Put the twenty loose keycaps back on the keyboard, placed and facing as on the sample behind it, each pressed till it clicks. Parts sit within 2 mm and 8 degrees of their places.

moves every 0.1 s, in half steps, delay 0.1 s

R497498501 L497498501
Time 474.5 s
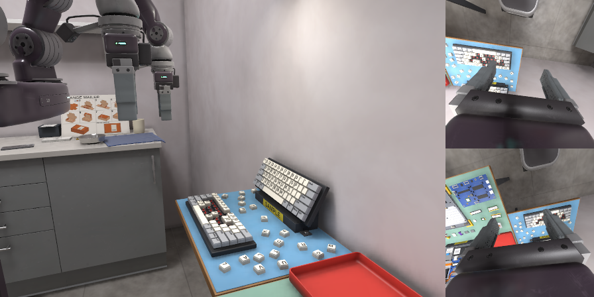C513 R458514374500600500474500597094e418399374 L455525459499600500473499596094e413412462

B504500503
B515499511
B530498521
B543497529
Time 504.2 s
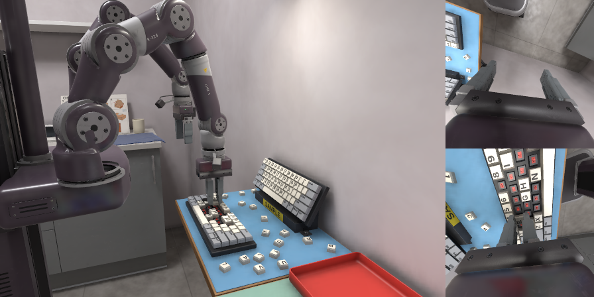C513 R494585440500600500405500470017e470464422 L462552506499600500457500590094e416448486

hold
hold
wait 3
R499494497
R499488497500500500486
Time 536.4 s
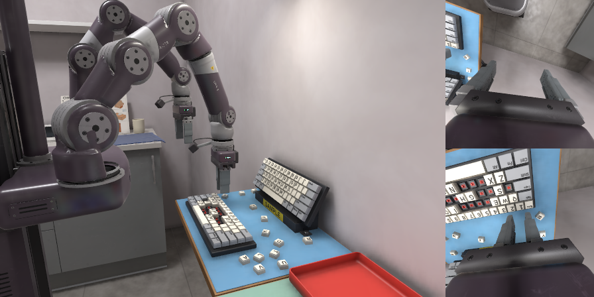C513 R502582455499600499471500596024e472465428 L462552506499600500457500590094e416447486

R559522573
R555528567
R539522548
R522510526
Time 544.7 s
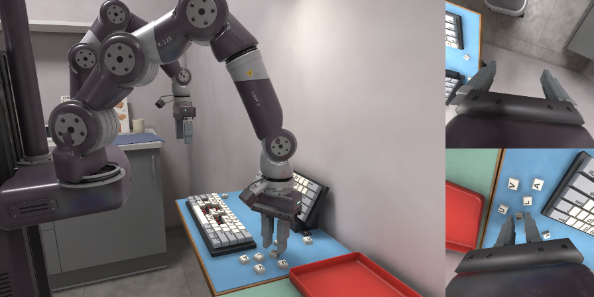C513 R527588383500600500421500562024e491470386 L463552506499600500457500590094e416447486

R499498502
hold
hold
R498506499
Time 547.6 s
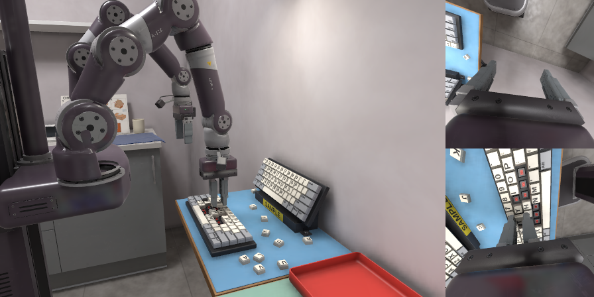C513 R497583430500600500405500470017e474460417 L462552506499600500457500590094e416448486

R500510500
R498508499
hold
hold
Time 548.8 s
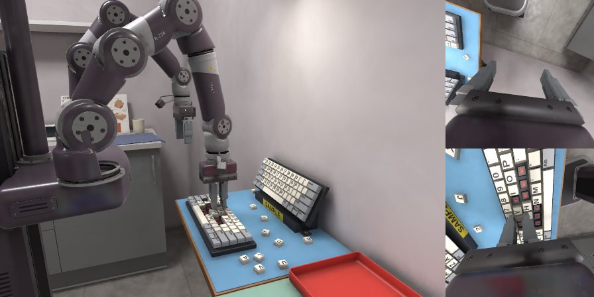C513 R497585430500600500405500470017e475462418 L462552506499600500457500590094e416448486

R500500500500500500505
hold
hold
hold
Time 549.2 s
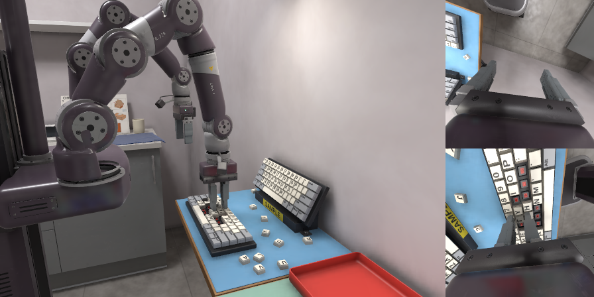C513 R497586430500600500405500470022e475462418 L462552506499600500457500590094e416448486

hold
R498492499
R498488499500500500486
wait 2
R499498497
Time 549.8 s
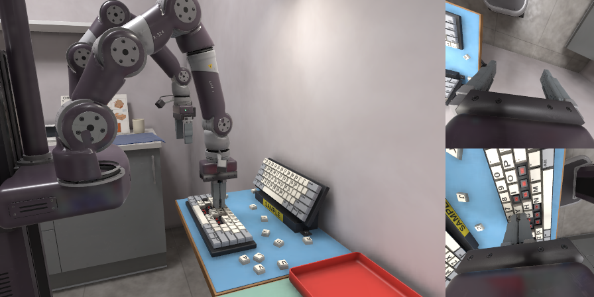C513 R497584430500600500405500470006e475461417 L462552506499600500457500590094e416448486

hold
R498506499
R498516499
R498520499
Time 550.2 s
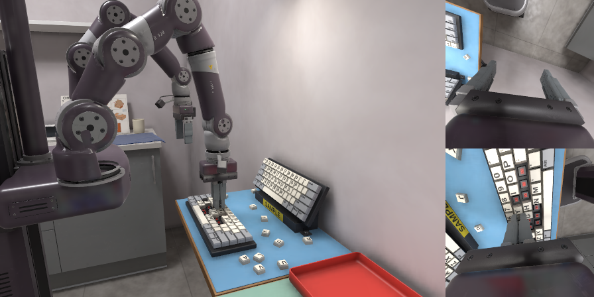C513 R497585430500600500405500470006e475462417 L462552506499600500457500590094e416448486

R498520499
R498520499
hold
hold
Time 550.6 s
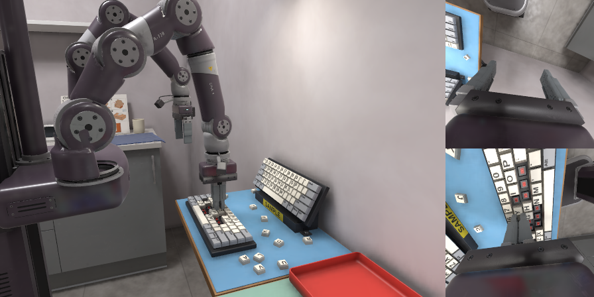C513 R497586430501600500405501470006e476463418 L462552506499600500457500590094e416447486

R498500499
R501484498
R514476497500504500500
R528478494500510500518
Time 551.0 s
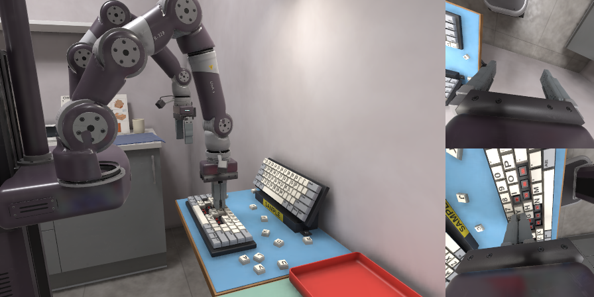C513 R498584430500600500404500470006e475462417 L463552506499600500457500590094e416448486

R558486491500518500500
R583498486500524500500
R595516484500528500500
R595528484500528500500
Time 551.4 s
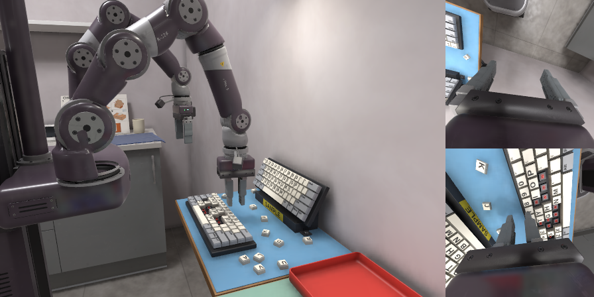C513 R511582428499600500401499484024e479463414 L462552506499600500457500590094e416448486

R579526486499524497500
R558518489499518497500
R535510492499512497500
R519502497
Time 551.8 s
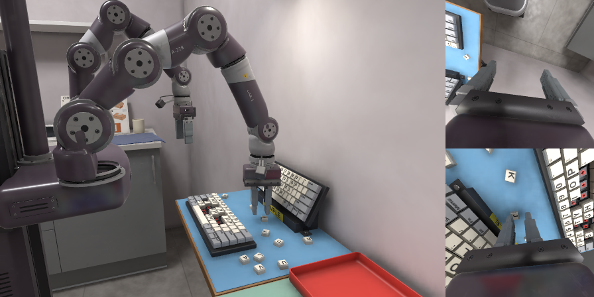C513 R527588425499600500400499500024e489472412 L463552506499600500457500590094e416447486

R507498498501502498500
hold
R498500499
hold
R498500499
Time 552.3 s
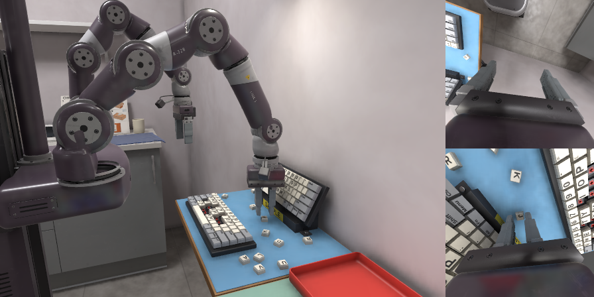C513 R528588424500600500400500502024e490473411 L462552506499600500457500590094e416447486

R498508499
R498516499500502500500
R497516501
R499512502
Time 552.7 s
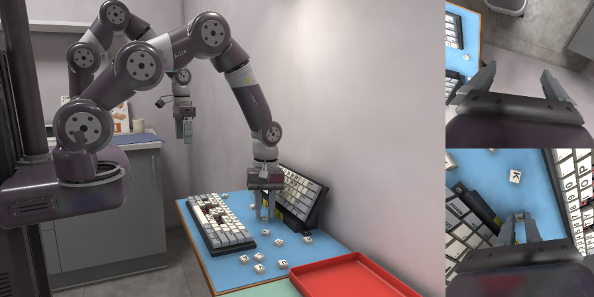C513 R528590424500600500400500503024e491474412 L462552506499600500457500590094e416448486

R498506499
R498502499500500500490
R498500499
hold
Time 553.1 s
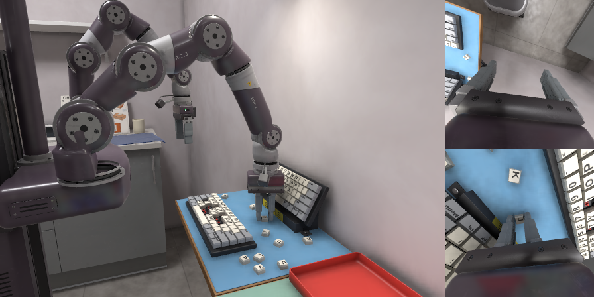C513 R528592425500600500400500503017e492476412 L462552506499600500457500590094e416447486

hold
R498496499
R498484499501500498496
R498470499501502498500
R493460497500516500500
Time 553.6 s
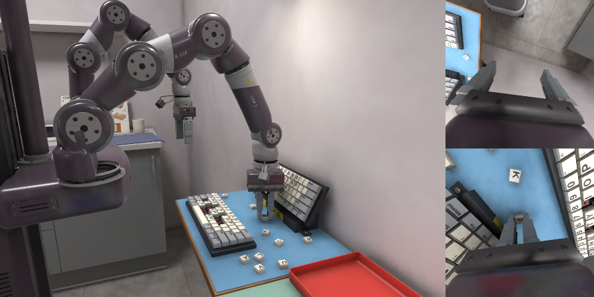C513 R528590425500600500400500503017e491475412 L463552506499600500457500590094e416448486

R484456496499534502500
R472458493500566500500
R460466493500592500500
R454480491500604500500
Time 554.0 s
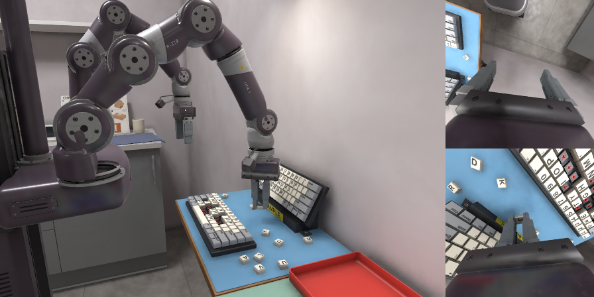C513 R524581424501600500407501538017e486468410 L463552506499600500457500590094e416448486

R454494491499606502500
R454500491499608502500
R456498491500610500500
R454498491500608500500
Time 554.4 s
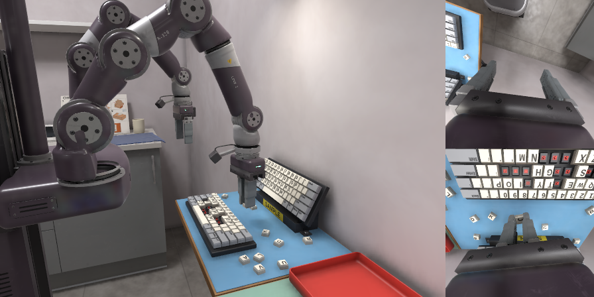C513 R515580422500600500461500592017e481463410 L463552506499600500457500590094e416448486

R454498491502608501500
R454500491502608501500
R456500491500610500500
R456498491500608500500
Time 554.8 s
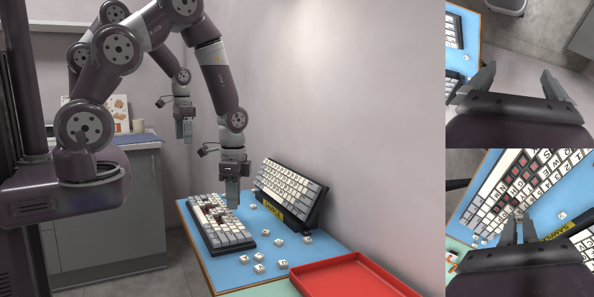C513 R505580420500600500538500592017e477460409 L462552506499600500457500590094e416448486

R456498491500604500500
R462502492500590500500e495492502 Le500502500
R471508493500570500500
R483512495500544500500
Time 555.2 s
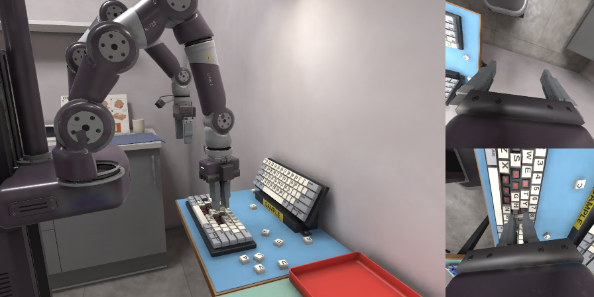C513 R497581419501600500589500545017e474458409 L462552506499600500457500590094e416448486

R490514498500524500500
R494514498
R496514499500502500500
R498510499
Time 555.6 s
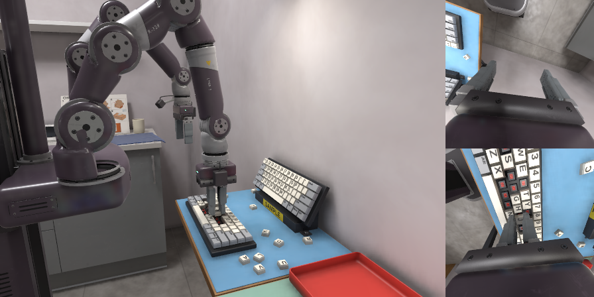C513 R495584419500600500595500531017e475459410 L462552506499600500457500590094e416448486

R500506500
R498502499
R498500499
hold
hold
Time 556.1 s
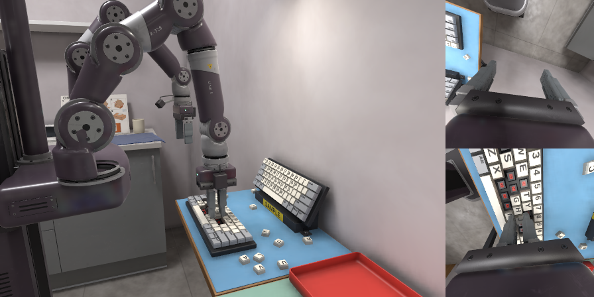C513 R496585419500600500595500531017e477461411 L462552506499600500457500590094e416448486

R498498499500500500510
R498498499500500500505
hold
hold
hold
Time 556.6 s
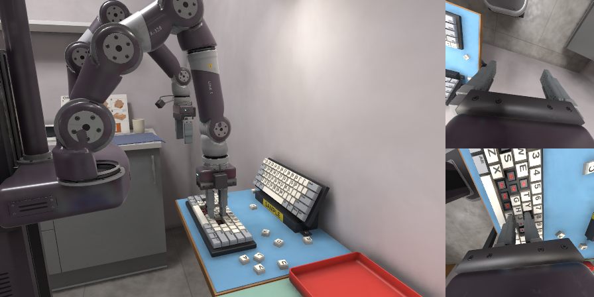C513 R495585419500600500595500531022e477461411 L462552506499600500457500590094e416448486

hold
R498494499
R498490499500500500486
R498492499
R498496499
hold
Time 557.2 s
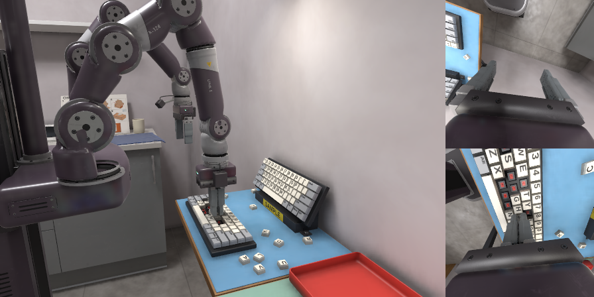C513 R495584419500600500595500531006e476460411 L462552506499600500457500590094e416448486

hold
R498508499
R498516499
R498520499
R500520500
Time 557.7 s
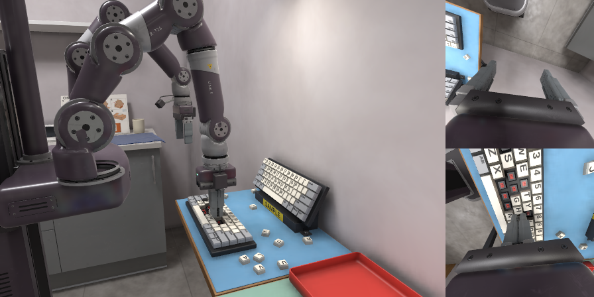C513 R495586419500600499595500531006e477461411 L462552506499600500457500590094e416448486

hold
hold
R498520499
hold
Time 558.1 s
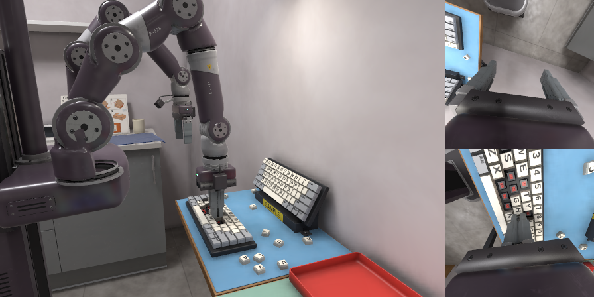C513 R495586419500600500595500531005e477461411 L462552506499600500457500590094e416448486

R498518499
R498502499
R501484496500504500500
R508470484500514500500
R518468466500528500518
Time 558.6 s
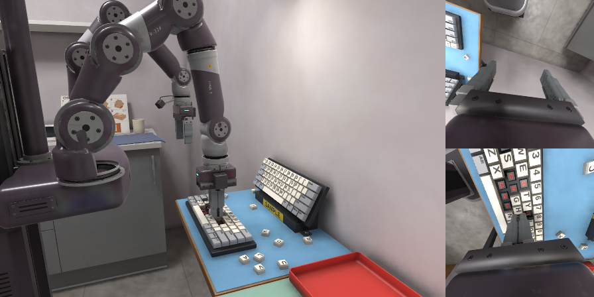C513 R496585418500600500596500530006e476460410 L463552506499600500457500590094e416448486

R536478437500552500500
R552488411500572500500
R561498400498582499500
R562508398498584499500
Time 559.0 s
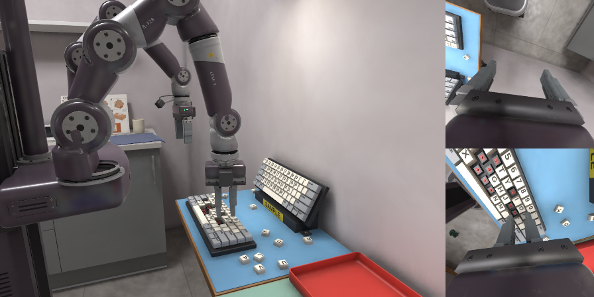C513 R503580406500600501600500495024e477458400 L462552506499600500457500590094e416448486

R559526401498582499500
R553542409498576499500
R538536436498554499500
R521522463496532499500
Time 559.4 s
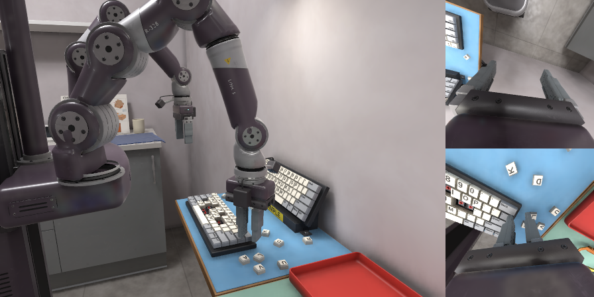C513 R515585385499600501580501440024e486464387 L462552506499600500457500590094e416448486

R508508484
R501500496499504497500
hold
hold
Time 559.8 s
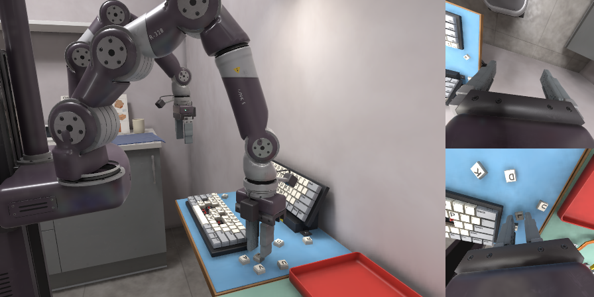C513 R518588380500600500570500429024e488467384 L463552506499600500457500590094e416448486

hold
hold
hold
R497498501
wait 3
R497508501
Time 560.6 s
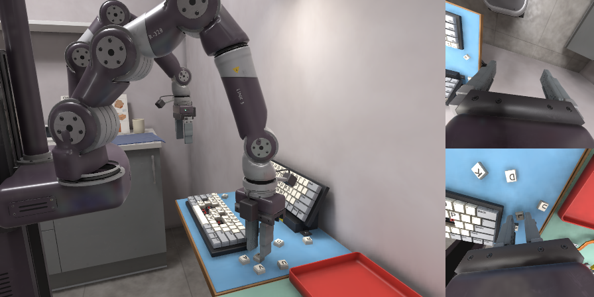C513 R518588380500600500570500429024e488467384 L463552506499600500457500590094e416448486

R498516499
R500516500
R500512500
hold
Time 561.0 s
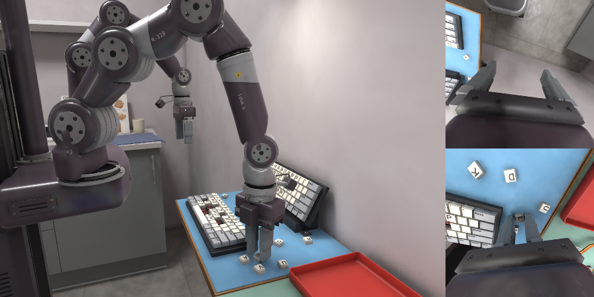C513 R518591380500600500570500429024e490469384 L463552506499600500457500590094e416448486

R497502501500500500490
hold
hold
hold
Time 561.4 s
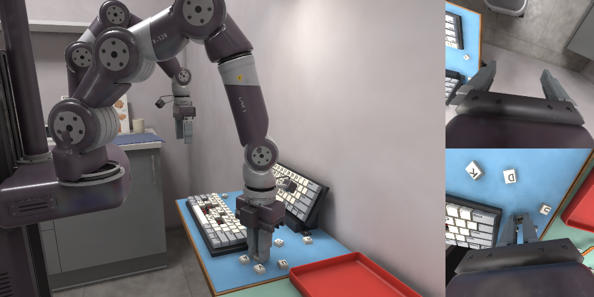C513 R518592380500600500570500429017e491470384 L462552506499600500457500590094e416448486

R498498499500500500496
R498486499
R497470503500498500500
R489460513500486500500
R476456529500468500500
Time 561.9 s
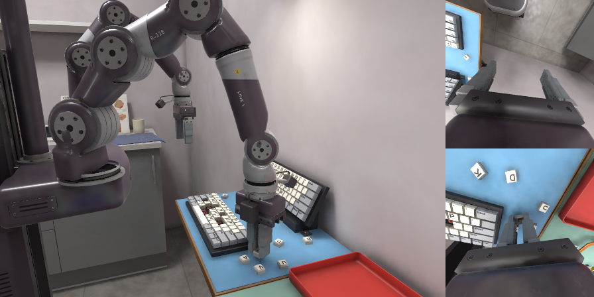C513 R518588381500600500572500430017e489468384 L463552506499600500457500590094e416448486

R459458555500440500500
R444466577500418500500
R438480587500406500500
R438492585502406501500
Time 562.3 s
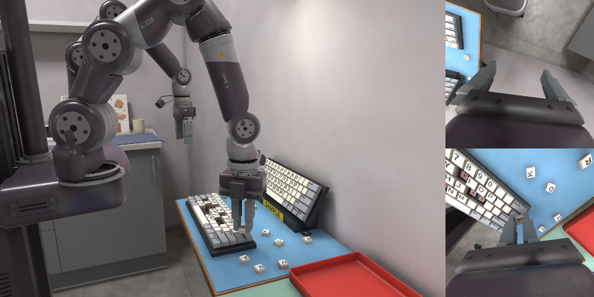C513 R509580394501600499596499471017e481460391 L462552506499600500457500590094e416448486

R445502573501418503500
R459508555501438503500
R473514535502460501500
R484516519502478501500
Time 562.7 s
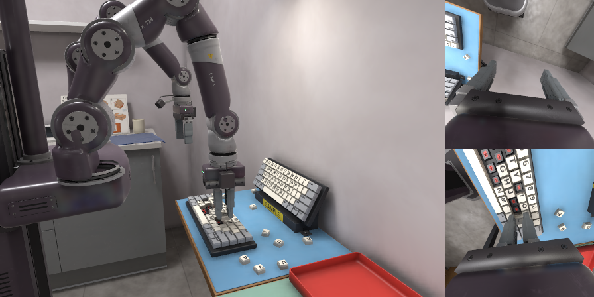C513 R500581408500600499597500524017e476458402 L462552506499600500457500590094e416448486

R491516507
R497514503
R500510500
R498506499
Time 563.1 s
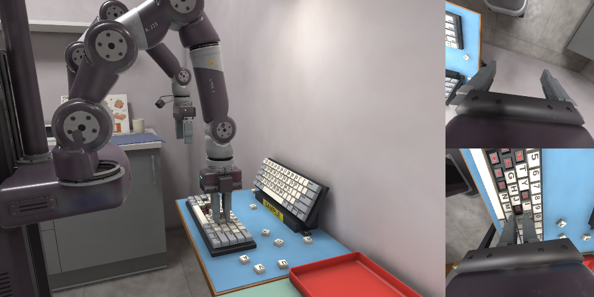C513 R498585410500600500595500530017e478460404 L462552506499600500457500590094e416448486

R498502499
R498500499
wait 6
R499498497500500500510
R499498497500500500505
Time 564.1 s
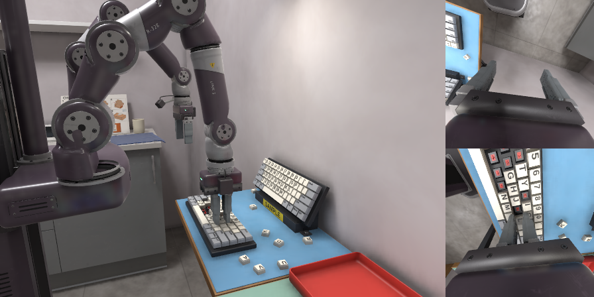C513 R498585410500600500595500530017e478461404 L462552506499600500457500590094e416448486

hold
hold
hold
hold
R498494499
